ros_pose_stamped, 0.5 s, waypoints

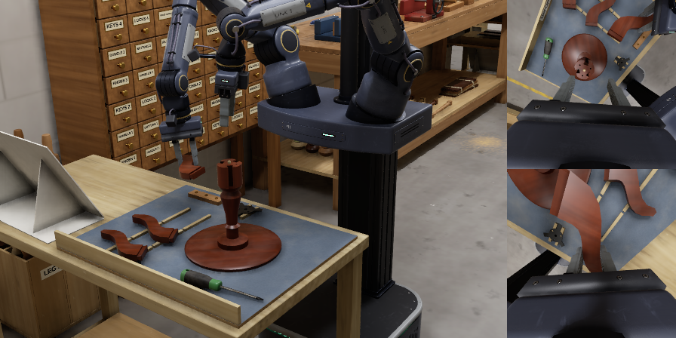R 460 -220 172, -5 13 -99, 61 -78 -13, 30. L 534 -6 360, 1 -12 -99, -87 -49 5, 62. Base. Camera 1725 1027 848, -72 -58 -37, -62 79 -3
right_pose: {position: {x: 0.4598, y: -0.2203, z: 0.1720}, orientation: {x: -0.945, y: -0.321, z: 0.000, w: 0.070}}
right_gripper: {position: 0.0299}
left_pose: {position: {x: 0.5341, y: -0.0061, z: 0.3603}, orientation: {x: 0.861, y: -0.505, z: 0.035, w: 0.052}}
left_gripper: {position: 0.0621}
base: {forward: 0.0000, left: 0.0000, turn_left: 0.000}

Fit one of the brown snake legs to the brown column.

right_pose: {position: {x: 0.4406, y: -0.1735, z: 0.2941}, orientation: {x: -0.980, y: 0.030, z: 0.073, w: 0.180}}
right_gripper: {position: 0.0000}
left_pose: {position: {x: 0.5092, y: -0.0366, z: 0.3918}, orientation: {x: 0.527, y: -0.806, z: 0.230, w: 0.145}}
left_gripper: {position: 0.0519}
base: {forward: 0.0001, left: 0.0001, turn_left: 0.000}
